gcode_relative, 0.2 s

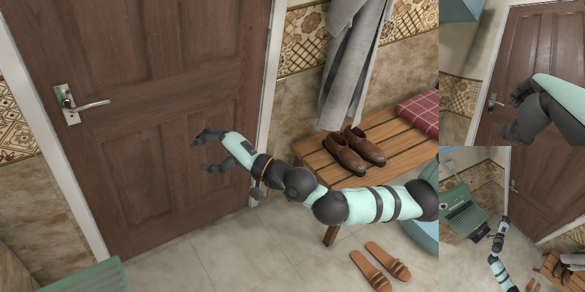R 377 498 1064, 62 57 -54, 67 -3 74, 40, tips 15 19 124, 23 74 125, 5 74 125, -13 74 122, -34 75 109. Base. Camera -130 759 1664, 60 -37 -71, -52 -86 1

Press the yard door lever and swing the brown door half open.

G91 G1 X0.0 Y0.0 Z0.0 A0.0 B0.0 C0.0 S39.8
M100 (base) 12.9 3.8 0.0
